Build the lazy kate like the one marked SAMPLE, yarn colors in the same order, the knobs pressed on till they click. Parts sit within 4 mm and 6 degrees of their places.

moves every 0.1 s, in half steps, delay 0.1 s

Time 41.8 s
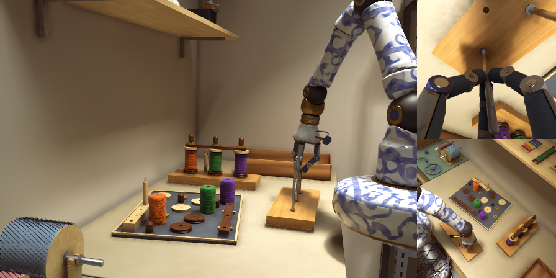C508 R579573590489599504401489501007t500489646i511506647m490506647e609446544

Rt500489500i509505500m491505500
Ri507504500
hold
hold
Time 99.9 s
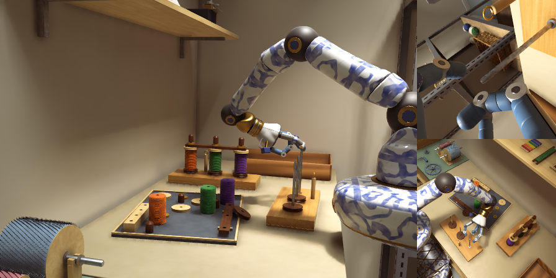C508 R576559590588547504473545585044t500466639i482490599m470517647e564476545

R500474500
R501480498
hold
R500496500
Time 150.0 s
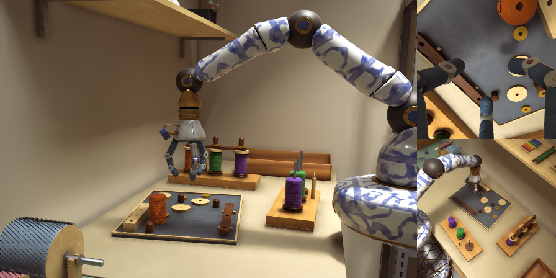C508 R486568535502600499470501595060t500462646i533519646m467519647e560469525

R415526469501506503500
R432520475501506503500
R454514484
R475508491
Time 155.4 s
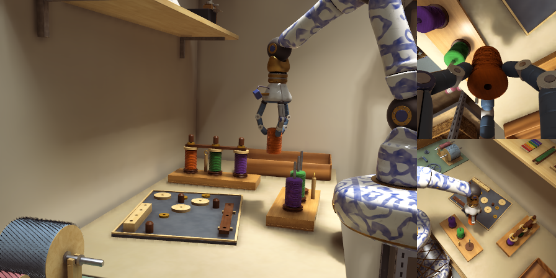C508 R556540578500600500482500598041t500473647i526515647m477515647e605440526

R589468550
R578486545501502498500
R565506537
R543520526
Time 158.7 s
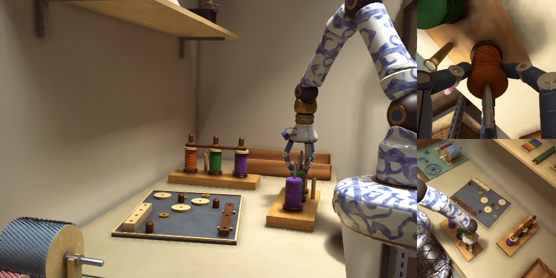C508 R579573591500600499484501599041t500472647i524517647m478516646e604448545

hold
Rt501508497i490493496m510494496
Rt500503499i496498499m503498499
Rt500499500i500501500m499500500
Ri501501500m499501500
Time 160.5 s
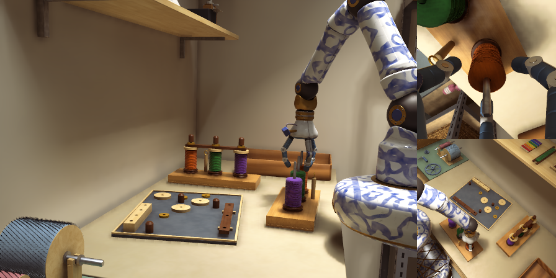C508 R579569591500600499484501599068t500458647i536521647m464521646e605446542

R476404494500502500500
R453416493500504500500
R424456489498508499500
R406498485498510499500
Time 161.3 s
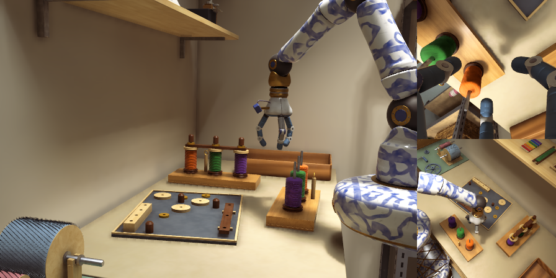C508 R554554587501600499492501600068t500458647i536521647m464521646e598445536

R406550485500510500500
R404552484502510501500
R404552484501508503500
R407550483501508503500
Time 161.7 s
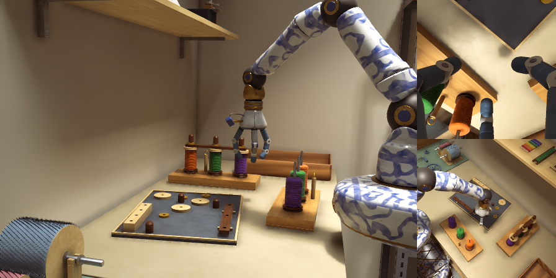C508 R535565583501600499499501600068t500458647i536521647m464521646e584454540

R407550483501508503500
R406552485502508501500
R406552485500508500500
R411552485499508502500
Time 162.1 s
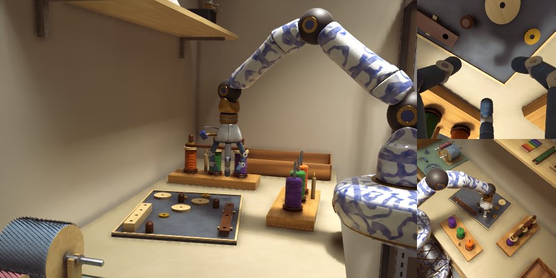C508 R515575580501600499504501600068t500458647i536521647m464521646e570466542

R424552489501506503500
R442548492501504503500
R465538496
R481528498
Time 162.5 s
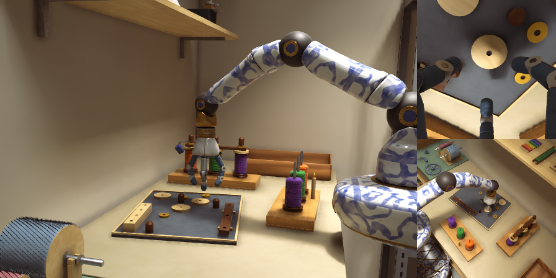C508 R499586577501600499509501600068t500458647i536521647m464521646e559481542

R491514500
hold
hold
hold
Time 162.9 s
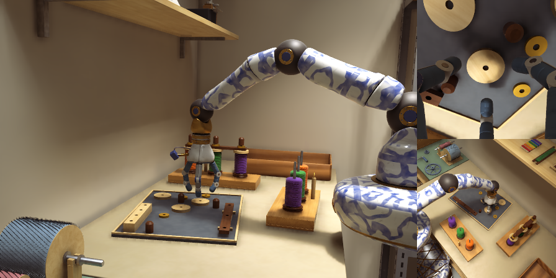C508 R496590577501600499509501600068t500458647i536521647m464521646e557485542

hold
R500520500
R503540499
R503544499
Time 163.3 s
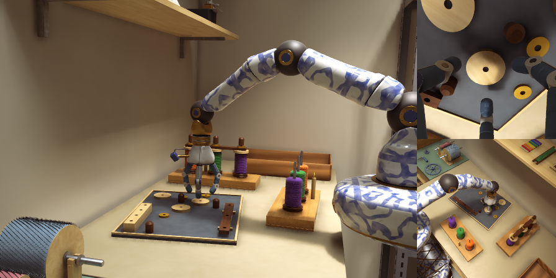C508 R496592577501600499509501600068t500458647i536521647m464521646e556486543

R500534500
R500520500502500501500
hold
Ri501500500
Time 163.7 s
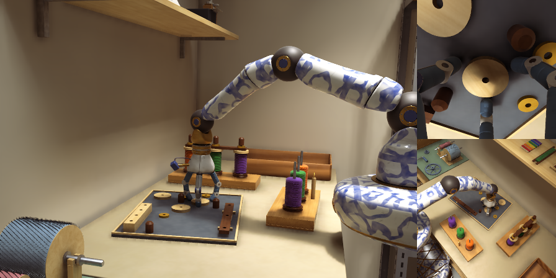C508 R496598577500600500509500600067t500458647i535521647m464521646e555490543

hold
Rt500503500i498498500m502499501
Rt500505500i496498500m504498501
hold
Rt500505500i496498500m504498500
Rt500505500i496497500m504498500
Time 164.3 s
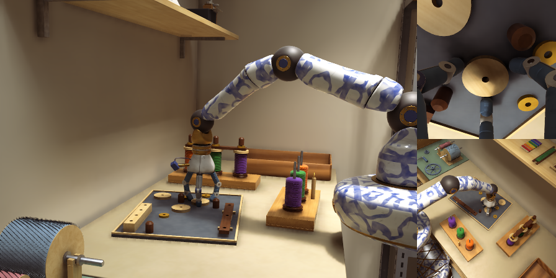C508 R497598577501600500509500600062t500462647i533519647m465520647e555490543

Rt500505500i496497500m505497500
Rt500505500i496497500
Rt500506500i496497500
Rt500506500i495498500
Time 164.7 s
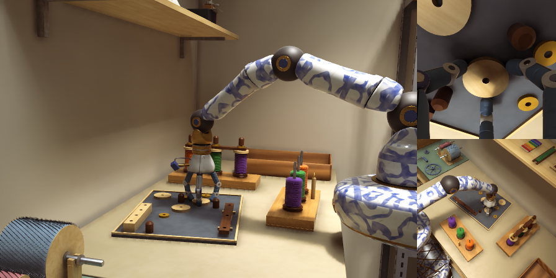C508 R497598577501600500509500600056t500466647i530517647m465520647e555490543

Rt500506500i495498500
Rt500506500i498499500
Rt500504499i497498499m504497499
Rt500507497i492495497m509494498
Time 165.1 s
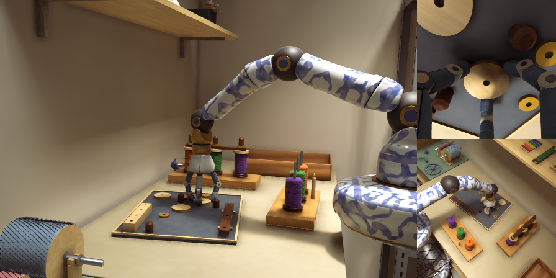C508 R497598577501600500509500600051t500470648i527516647m466520647e555490543

Rt500511496i487492495m514491496
R498500499t500511496i487492495
R498484499m514493496e507488503
R503462497m515492496e514472504
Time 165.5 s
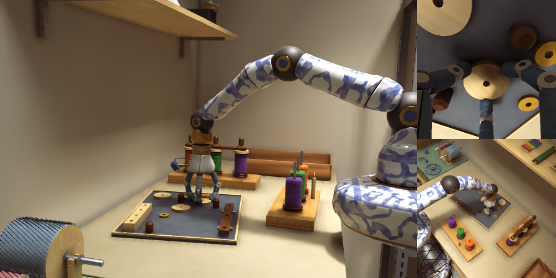C508 R497598577501600500509500600048t500471647i525515646m466519647e555490543

R525438489
R545426476m514492496
R565428465
R579436460499502497500
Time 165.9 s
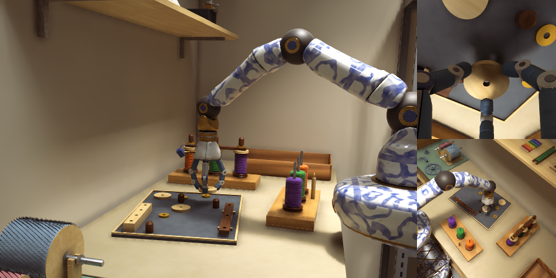C508 R503585573500600500509500600048t500471647i526514646m467520647e560478541

R586440457
R586442457
R586442457
R585444456
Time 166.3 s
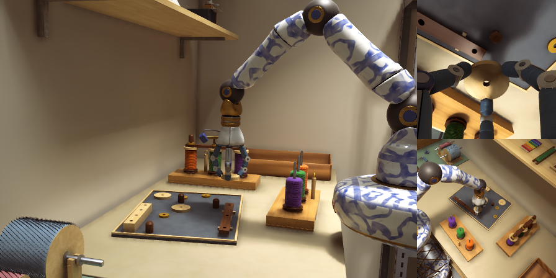C508 R520573565500600500510500600048t500471647i526514646m467520647e573459534

R585444456
R585442456i488494495
R586442457
R587442455
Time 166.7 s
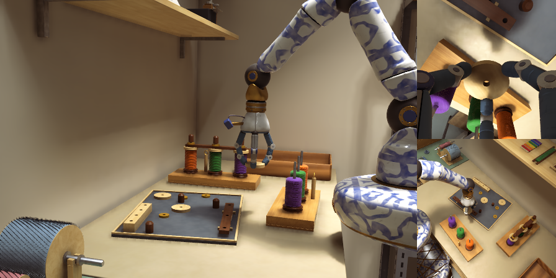C508 R538561556500600500510500600048t500471647i525514646m467520647e589446525

R585444456
R582448457
R576468461
R565492467
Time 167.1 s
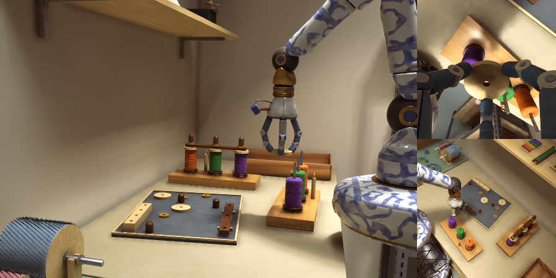C508 R555550547500600500510500600048t500471647i525515646m467520647e608437514

R543510477
R523518488
R509512495
R503504499
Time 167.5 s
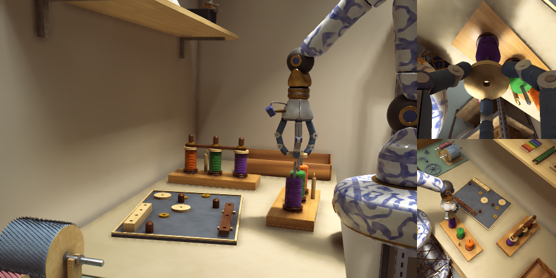C508 R563552542501600500510500600048t500471647i525515646m467520647e616436510

hold
R500500500i488495496
R500502500
R495508502
R489516504501500498500
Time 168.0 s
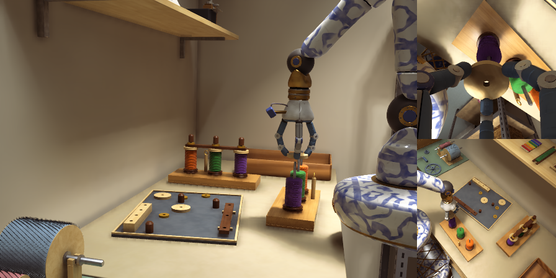C508 R564552542501600500510500600048t500471647i525515646m467520647e615436510

R491518505
R497516503
R500512500
R500510500
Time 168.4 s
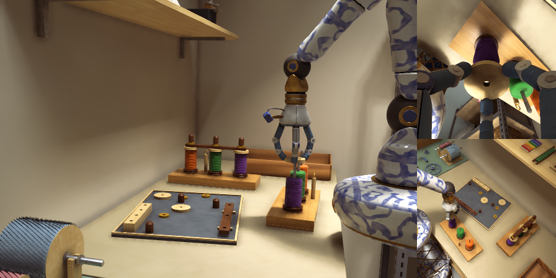C508 R562556543502600500510500600048t500471647i525515646m467520647e611436512

R500506500
hold
hold
hold
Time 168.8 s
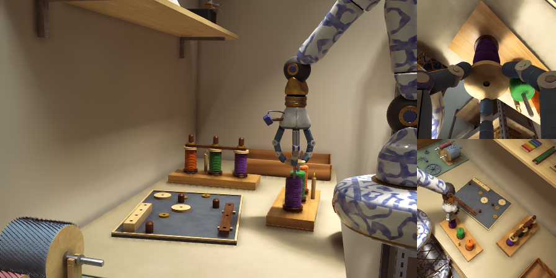C508 R562557543502600500510500600048t500471647i525515646m467520647e610437513

R500514500m514493496
R500530500
R500540500
R500542500
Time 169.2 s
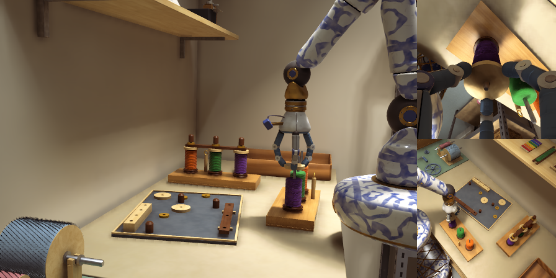C508 R562561543502600500510500600048t500472646i525515646m467520647e608437514

R500534500
R500524500
R502512501
hold
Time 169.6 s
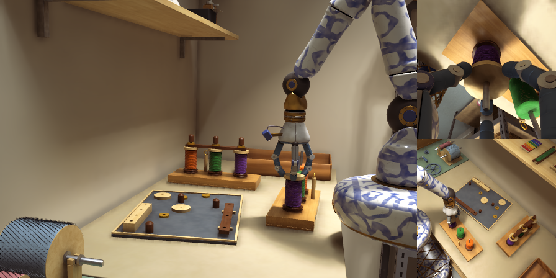C508 R562567543502600500510500600048t500472646i525515646m467520647e602439517

R500500500
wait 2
Rt500507498i491496497m511495497
Rt500502499i497499499m504498499
Rt500499500i501500500m499500500
Rt500498500i501500500m499500500
Rt500498500i501501500m499501500
Rt500498500i502501500m498501500
Rt500493500i506504500m495503500
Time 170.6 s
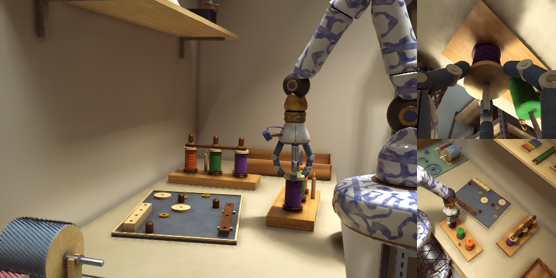C508 R562568543502600500510500600053t500469647i527516646m465521647e602439517

Rt500489500i509505500m493504500
Rm495502500
Rm499500500
R500496500m502499500
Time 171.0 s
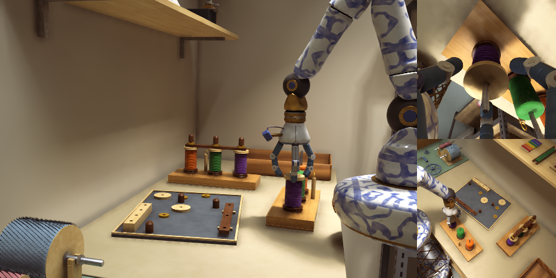C508 R562568543502600500510500600070t500459647i535520646m459524647e602439517

R500478500m503498500
R500456500m504498500
R496426500
R483410504
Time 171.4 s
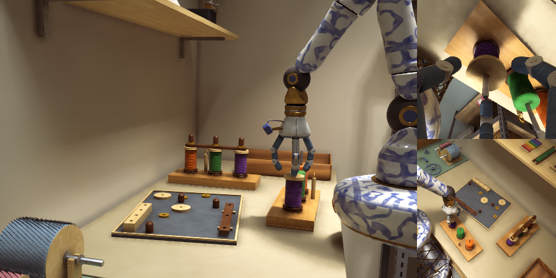C508 R562561543502600500510500600069t500458647i536521646m462522647e606438515

R455430509
R423468516
R404512519
R402540518
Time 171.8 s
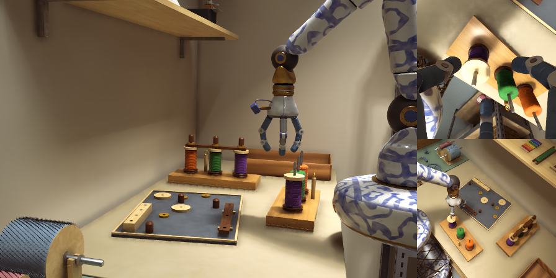C508 R551550545502600500510500600068t500458647i536521646m463521647e609437513

R404554519
R404556519
R404556519e416550542
R404558519500500504500e420556539
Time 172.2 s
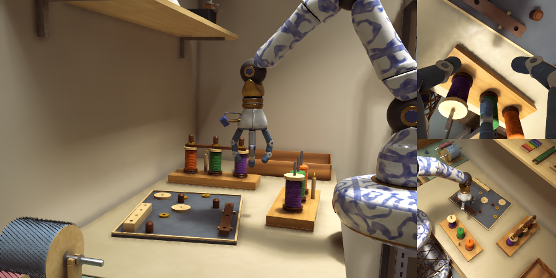C508 R528562550503600500510500600068t500458647i536521646m463521647e584448524

R406558520
R404558519
R404556519
R407556518
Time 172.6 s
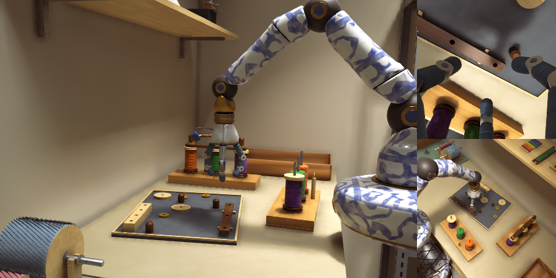C508 R511572553502600500510500599068t500458647i536521646m463521647e572458528

R406558520
R407556518
R417550516
R431542513
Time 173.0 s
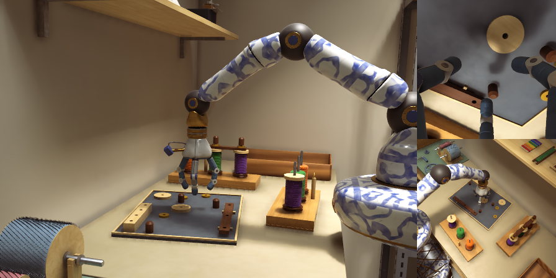C508 R492584557502600500510500599068t500458647i536521646m463521647e557476532

R449532511
R468520508
R485510504
hold
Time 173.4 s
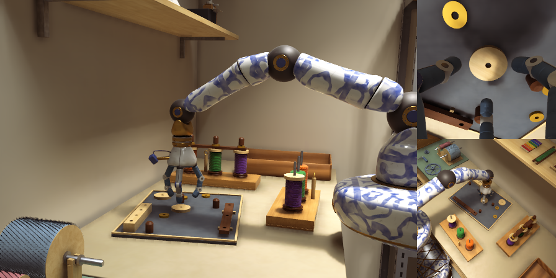C508 R482590559502600500510500599068t500458647i536521646m463521647e550490533

hold
hold
R499512502
R499524502
